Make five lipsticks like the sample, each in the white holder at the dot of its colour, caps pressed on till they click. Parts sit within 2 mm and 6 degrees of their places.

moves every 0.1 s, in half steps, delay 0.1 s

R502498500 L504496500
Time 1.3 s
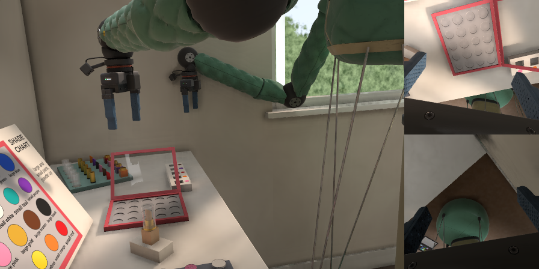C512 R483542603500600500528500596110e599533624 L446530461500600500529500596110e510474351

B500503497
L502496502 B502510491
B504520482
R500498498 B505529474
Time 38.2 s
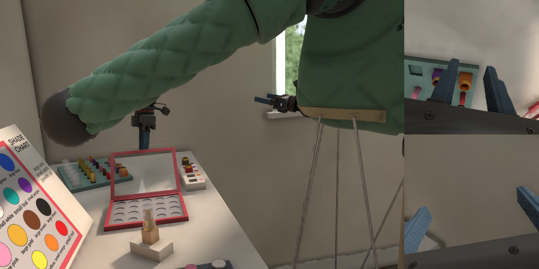C512 R560533616421483558559499580110e697467621 L438567535488599494544500410033e431517413

L436522460500490500500
L462522477
L483514488
hold
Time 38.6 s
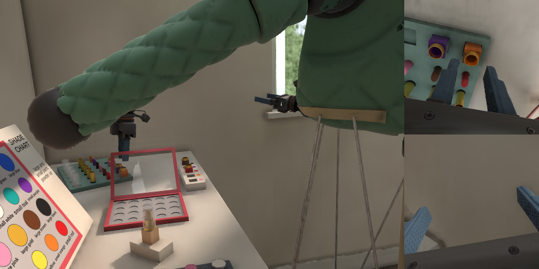C512 R560533617421483558560499580110e698467621 L424572527488599493550500414033e431516405

hold
hold
L500520496
L500542498
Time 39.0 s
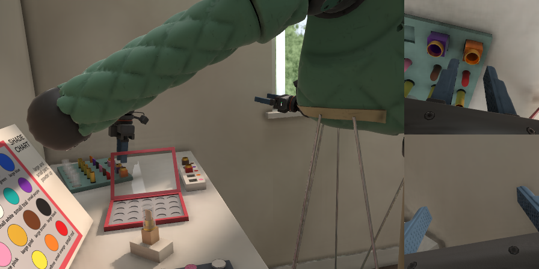C512 R560533617421483558559499580110e697467621 L423573527488599493551500414033e431516404

L502546498
L500536498
L500520496
L502504496
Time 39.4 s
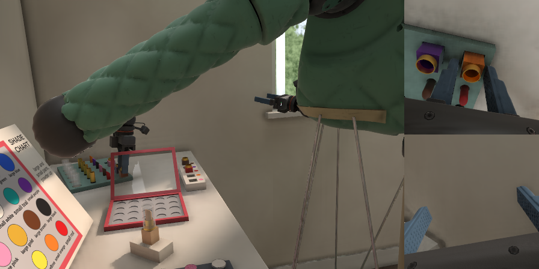C512 R560533617421483558559499580110e697467621 L423583527488599493551500414033e433520404

hold
L500498498500500500485
hold
hold
hold
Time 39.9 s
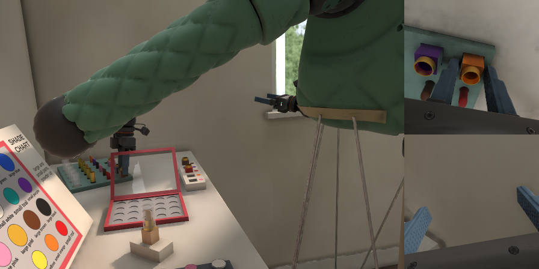C512 R560533617421483558559499580110e697467621 L423583527488599493551500414033e433520404

hold
hold
L500492498500500500493
L500474498
L500452498500500500504
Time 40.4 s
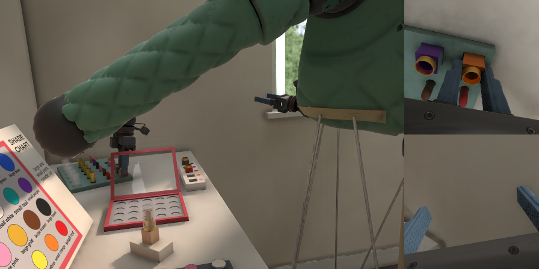C512 R560533617421483558560499580110e697467621 L423582527488599493551500414024e433520404

L500438496
L500438496
L500458498
hold
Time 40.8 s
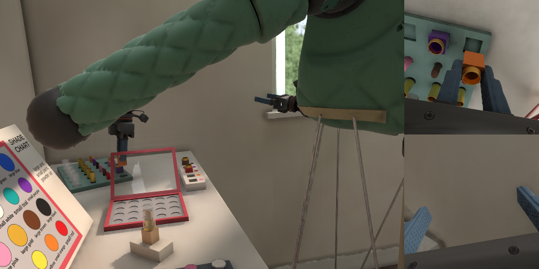C512 R560533617421483558559499580110e697467621 L423570527488599493550500414024e431516404

hold
hold
hold
hold
L523496507502504500500
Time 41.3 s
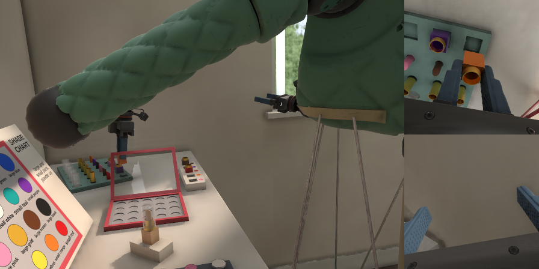C512 R560533617421483558560499580110e697467621 L423570527488599493551500414024e431515404

L550496516502510500500
L575494527500514502500
L594492536500514500500e506512553
L604492539500514500500
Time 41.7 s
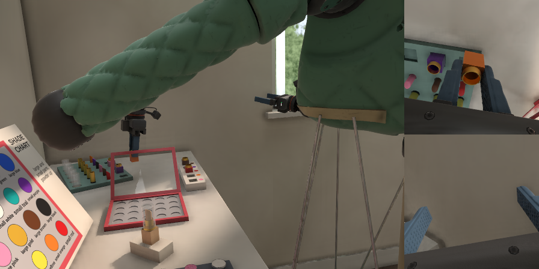C512 R560533617421483558560499580110e698467621 L436569532487599494544501410024e431517408

L603492535500512500500
L607494529500512498500
L605494515500512498500
L602492488500514500500
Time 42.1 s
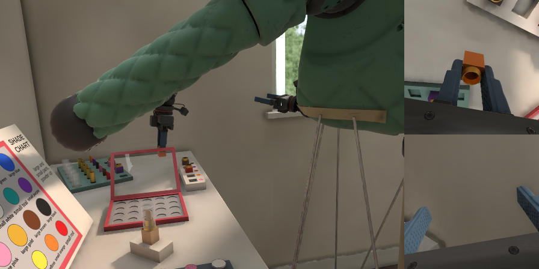C512 R560533617421483558560499580110e697467621 L459568539487599495535500406024e434521419

L593492461500514500500
L571492428500512498500
L548494405500512498500
L533502397500514500500
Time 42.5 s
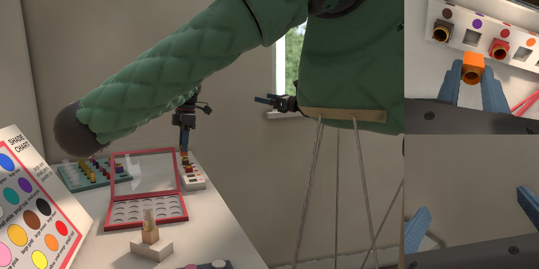C512 R560533617421483558559499580110e697467621 L477567529486599497525501403024e435524417

L524510400498512500500
L516518431498506498500
L509524463
L502516486
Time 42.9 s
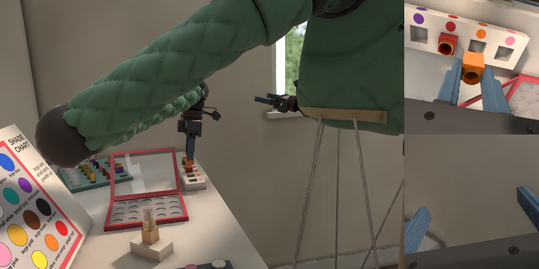C512 R560533616421483558560499580110e698467621 L482570511486599498518500402024e435523400

hold
hold
hold
hold
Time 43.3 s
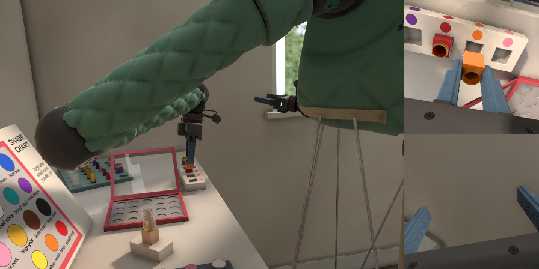C512 R560533617421483558559499580110e698467621 L482572511487599497518500402024e436524398

R500496496
L502506498
L502518498
L500526498
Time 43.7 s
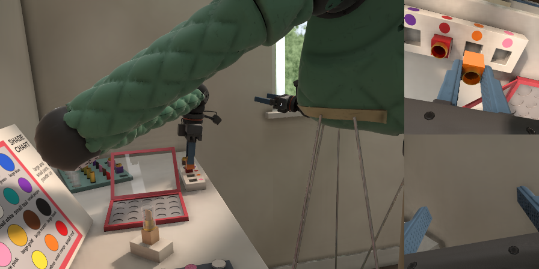C512 R560533616421483558559499580110e698467621 L482573511487599497518500402024e436524398

L500526498
L500522496
L500516496
L500510498
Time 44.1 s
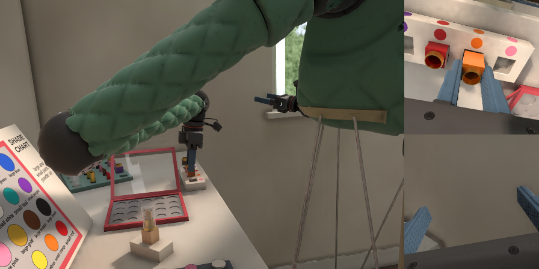C512 R560533617421483558559499580110e698467621 L482579510487599497518500402024e437526397

hold
hold
hold
L500506498
L500516496
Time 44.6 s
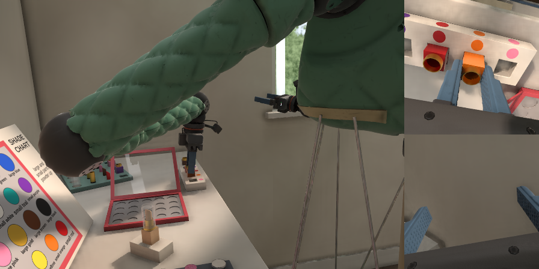C512 R560533617421483558559499580110e698467621 L482580511487599497518500402024e438527397

L500512496
L500502498500502502515
L500498498500500500509
hold
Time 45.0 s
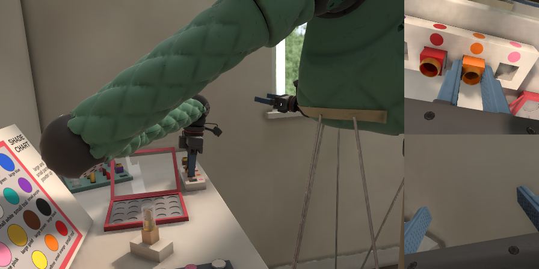C512 R560533617421483558560499580110e698467621 L482582511486599497518500402024e438528397

L502498498502500500500
L502498498
hold
hold
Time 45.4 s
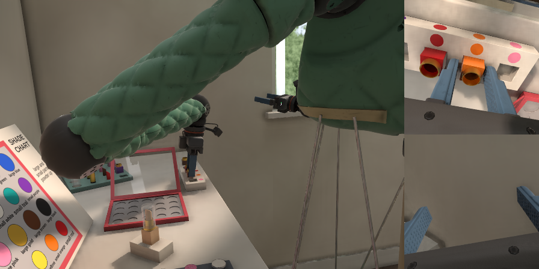C512 R560533617421483558559499580110e698467621 L482582511486599498518500402033e438528397

hold
L500480498
L500458498
L498432498500496500500
L496416500500490500500
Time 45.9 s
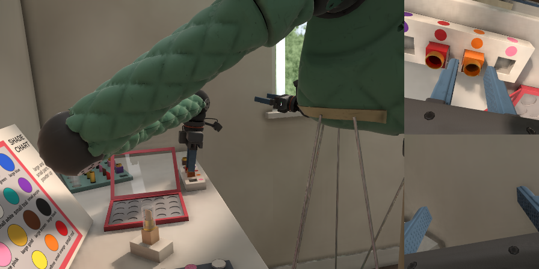C512 R560533617421483558559499580110e698467621 L482576511486599498518500402033e437526397

L493404507500488500500
L486402514498488500500
L472408529498488500500
L459422543500490500500e476458549
